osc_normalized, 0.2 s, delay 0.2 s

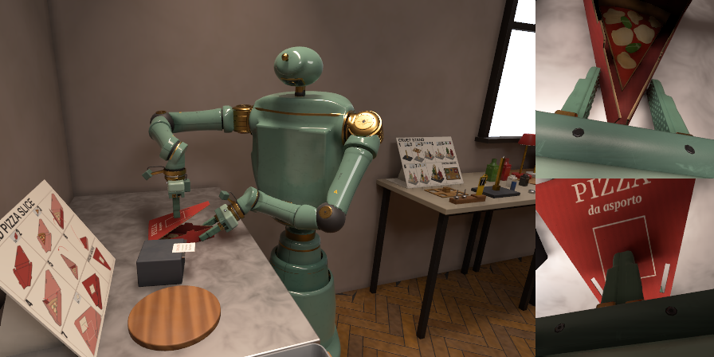R 449 -243 96, 0 0 -100, -65 -76 0, 0. L 386 -192 17, 66 -56 -51, -65 -76 0, 54. Base. Camera 1150 513 506, -83 -49 -27, -52 86 3

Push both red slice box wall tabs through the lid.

[-0.020, 0.018, -0.073, 0.000, 0.000, 0.000, 1.00, 0.000, 0.000, 0.000, 0.000, 0.000, 0.000, 0.10, 0.000, 0.000, 0.000]
